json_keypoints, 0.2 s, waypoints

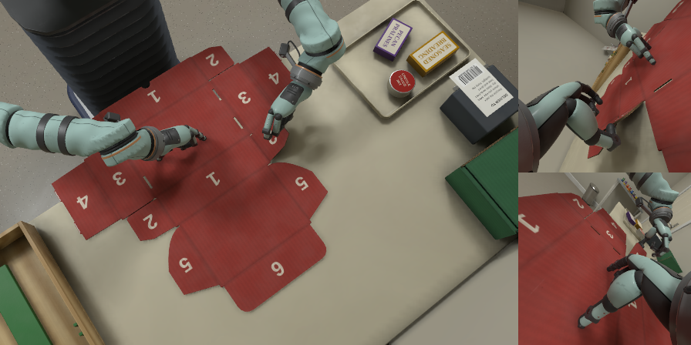R 494 -24 10, 1 0 -100, 17 99 0, 64, tips 13 -12 103, 13 91 103, 5 37 62. L 596 151 50, 27 -37 -89, -27 86 -44, 27, tips 12 -13 90, 13 -68 92, 5 -37 62. Base. Camera 863 -96 966, -23 17 -96, 59 81 1
{"right": {"points": [492.9, -23.4, 129.9, 486.8, -64.7, 9.9, 501.2, 17.6, 9.9], "thumb": [13.0, -12.4, 102.6], "index": [12.5, 90.8, 103.0], "middle": [5.2, 36.8, 62.4]}, "left": {"points": [564.3, 195.8, 156.8, 590.1, 171.1, 39.9, 602.7, 131.0, 60.5], "thumb": [12.4, -12.7, 90.0], "index": [13.0, -67.6, 91.6], "middle": [5.3, -36.6, 62.3]}, "base": [0.0, 0.0, 0.000]}

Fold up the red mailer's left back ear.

{"right": {"points": [493.5, -24.3, 123.0, 488.4, -58.1, 2.9, 500.2, 9.4, 3.0], "thumb": [13.0, -4.4, 104.6], "index": [13.5, 90.8, 103.0], "middle": [5.4, 36.3, 62.8]}, "left": {"points": [567.3, 167.8, 174.4, 591.6, 148.9, 56.2, 605.7, 109.4, 74.2], "thumb": [15.0, -13.4, 89.3], "index": [12.5, -68.0, 91.6], "middle": [5.3, -36.6, 62.4]}, "base": [-0.1, 0.0, 0.000]}
